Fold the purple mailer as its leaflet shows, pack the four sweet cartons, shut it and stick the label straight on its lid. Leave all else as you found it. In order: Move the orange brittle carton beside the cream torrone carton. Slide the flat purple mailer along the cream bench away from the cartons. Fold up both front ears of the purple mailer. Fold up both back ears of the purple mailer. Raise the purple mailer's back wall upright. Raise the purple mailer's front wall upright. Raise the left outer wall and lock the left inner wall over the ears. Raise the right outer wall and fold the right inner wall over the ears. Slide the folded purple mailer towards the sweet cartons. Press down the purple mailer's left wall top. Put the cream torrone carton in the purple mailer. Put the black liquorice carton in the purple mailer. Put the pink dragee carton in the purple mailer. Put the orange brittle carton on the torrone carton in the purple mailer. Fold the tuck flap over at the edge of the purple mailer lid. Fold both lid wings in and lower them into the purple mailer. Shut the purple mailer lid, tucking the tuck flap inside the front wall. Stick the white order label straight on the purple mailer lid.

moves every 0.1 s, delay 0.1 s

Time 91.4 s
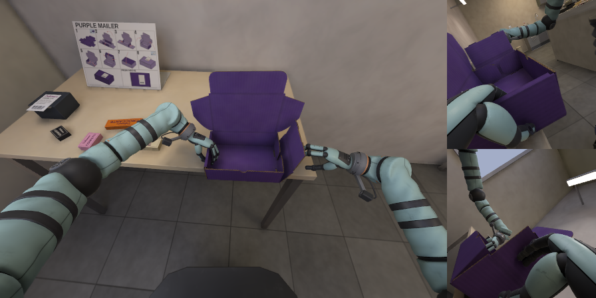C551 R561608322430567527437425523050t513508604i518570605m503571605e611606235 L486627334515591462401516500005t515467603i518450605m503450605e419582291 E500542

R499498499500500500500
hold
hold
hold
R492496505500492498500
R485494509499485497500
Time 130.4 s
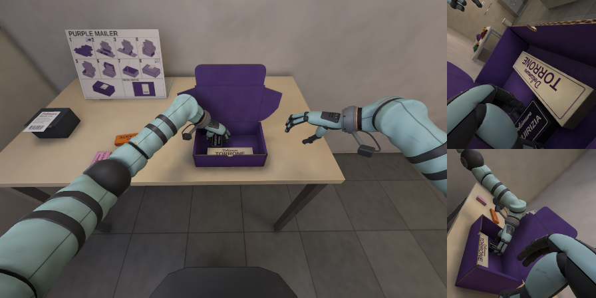C551 R553591334467593518419463545048t513509604i518570605m504570605e622579256 L493628360500599516400500499040t513492604i518440605m504439605e434585292 E500542

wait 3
Lt500494500i500504500m500502500
Lt500499500i500501500m500501500
Lt500501500i500499500m500499500
Lt500502500i500498500m500498500
Lt500502500i500498500m500497500
Lt500502500i500497500m500497500
Lt500507500i500488500m500488500
Lt500504500
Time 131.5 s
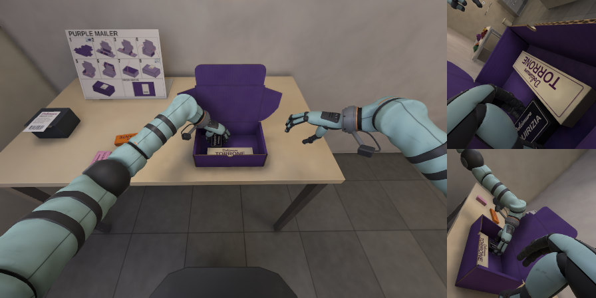C551 R553591334467593518419463545048t513509604i518570605m504570605e622579256 L493628360500599516400500499046t513495605i518437605m504436606e434585292 E500542

Lt500501500
Lt500497500
L498494499
L495487498
L494477498
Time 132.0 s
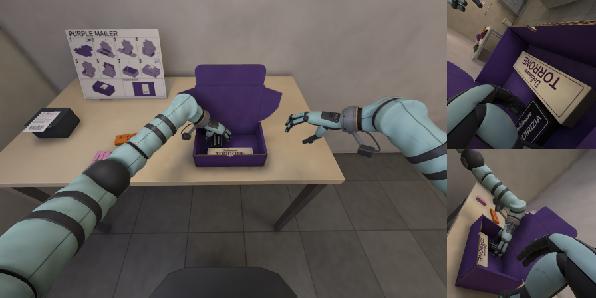C551 R553591334467593518419463545048t513509604i518570605m504570605e622579256 L493628360500599516400500499059t513497605i518426605m504425606e434585293 E500542

L497468499
L499461499
L499460498
L499468498
L499485499500500500500
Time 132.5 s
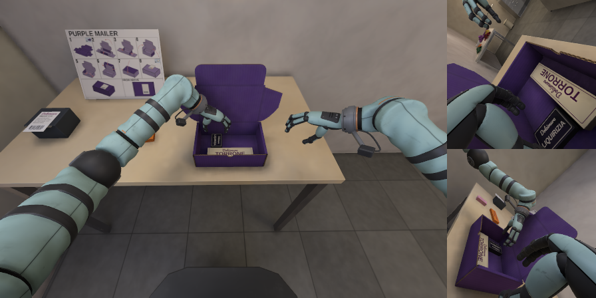C551 R553591334467593518419463545048t513509604i518570605m504570605e622579256 L492611360500599516400500499058t513496605i518426605m504425606e430579295 E500542

L499496499
hold
hold
L480495495499500499500t500506500i500494500m500494500
L460492491498500498500t500509500i500490500m500491500
L451495489498501498500
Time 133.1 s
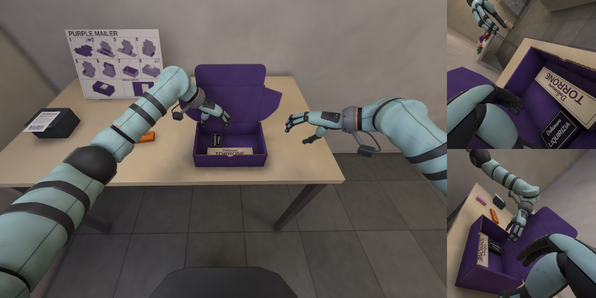C551 R553591333467593518419462545048t513509604i518570605m504570605e622579256 L488607359500599515400500499060t513497605i518424606m504424606e426577295 E500542

L450501489498501499500
L451504489498500499500
L451504488498500499500
L452504488498500499500
L452504488
